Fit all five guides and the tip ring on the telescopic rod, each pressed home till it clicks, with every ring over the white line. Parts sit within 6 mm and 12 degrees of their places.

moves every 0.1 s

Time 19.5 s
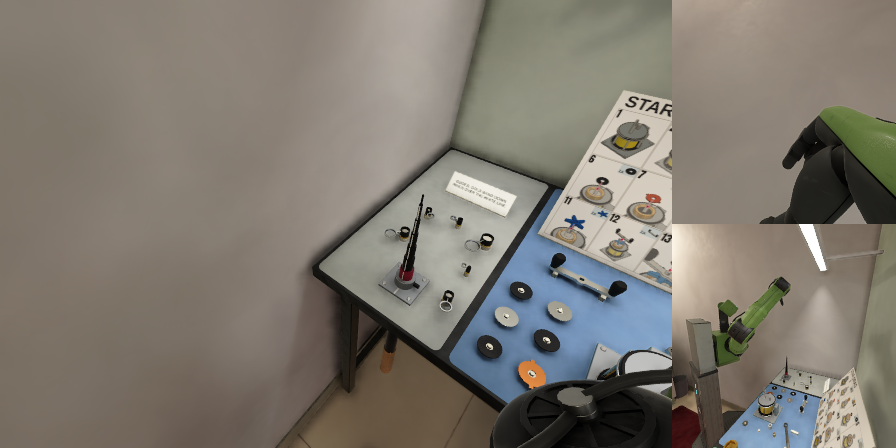C545 R543478320432563538432427499036t515512625i515581625m506544574r490540566e604514254 E473544

B484498587
B483498587
B484498585
B484498584
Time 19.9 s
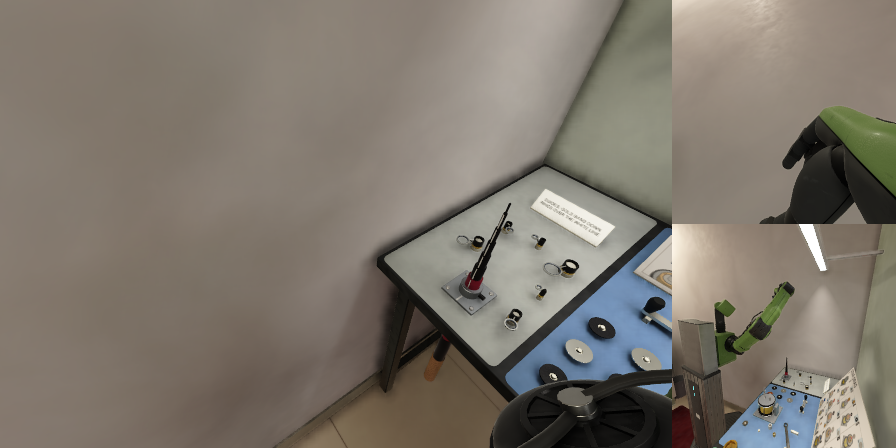C545 R543478320432563538432427499036t515512625i515581625m506544574r490540566e604514254 E473544

R496494502 B485498582
B485498579
B486498576
B486498573
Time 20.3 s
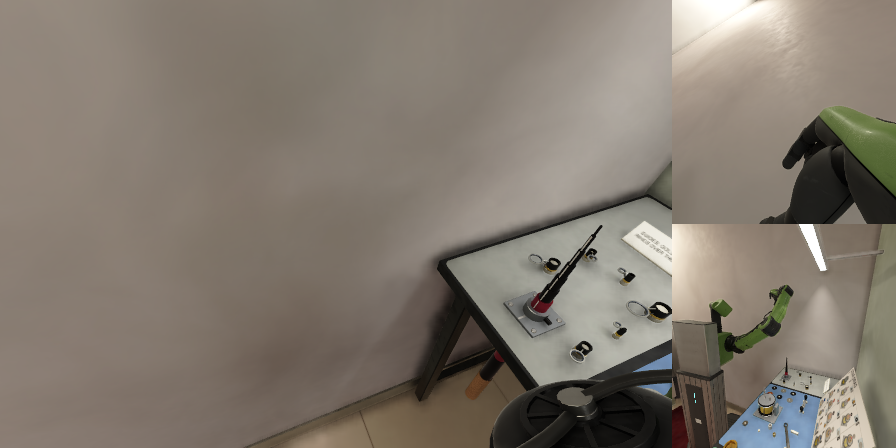C545 R543478320432563537432427499036t515512625i515581625m506544574r490540566e604514254 E473544

B487498570
B488498565
B489498561
B489498557
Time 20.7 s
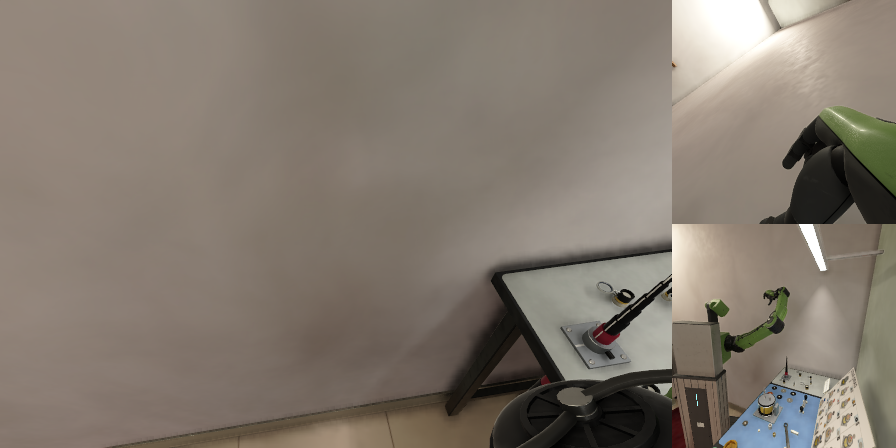C545 R543478320432563537432427499036t515512625i515581625m506544574r490540566e604514256 E473544

B490498552
R496493501 B491498547
B493498541
B494498536
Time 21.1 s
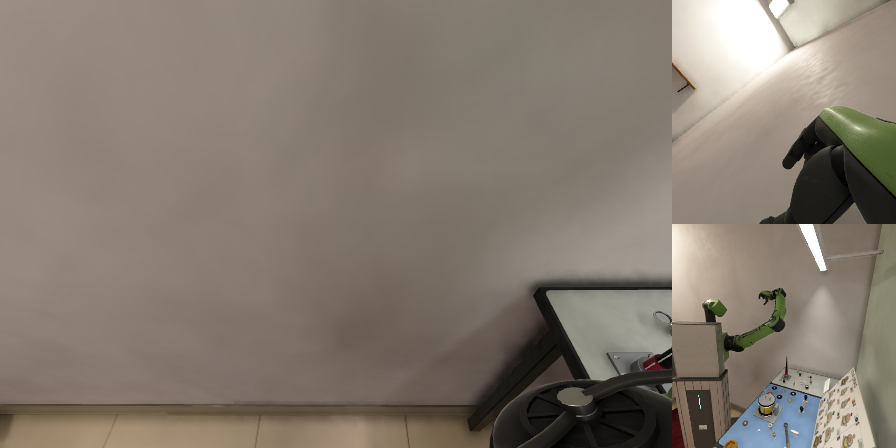C545 R543478320432563538432427499036t515512625i515581625m506544574r490540566e604514254 E473544

B495498530
B496498525
B497498519
B498498514
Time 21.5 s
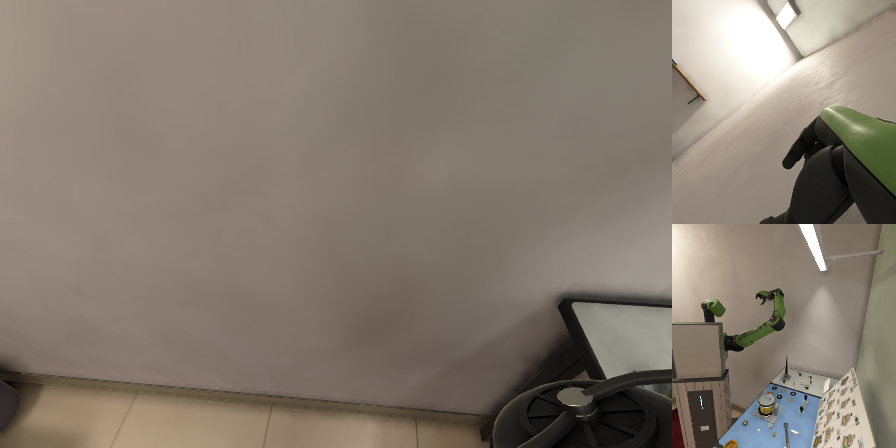C545 R543478320432563538432427500036t515512625i515581625m506544574r490540566e604514254 E473544

R497493502
B500498499
B499498489
B498498477
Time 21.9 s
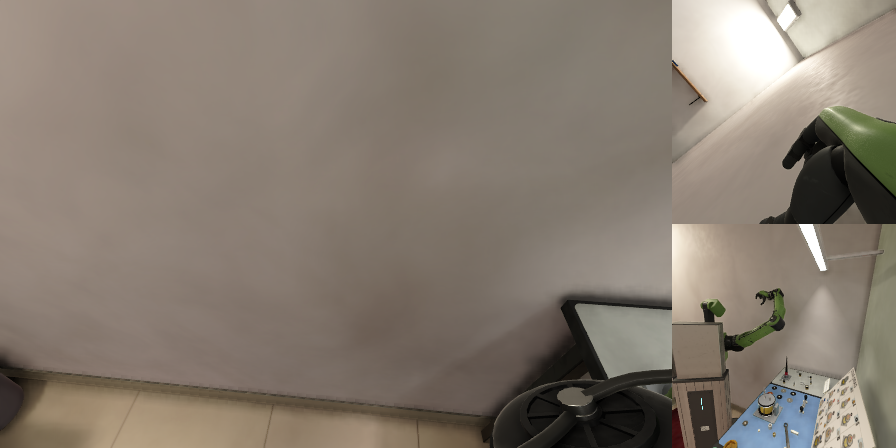C545 R543478320432563538432427500036t515512625i515581625m506544574r490540566e604514254 E473544

B497498463
R497493500 B495498452
B494498442
R497493500 B493499433
